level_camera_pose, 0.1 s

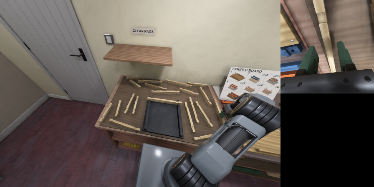R 636 628 343, -1 100 0, -97 -1 23, 42. Base. Camera 1506, 0 74 67, 100 0 0
R659657336499600500403499523042 B500500500

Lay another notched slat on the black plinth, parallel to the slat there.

R659658336500600500403500523042
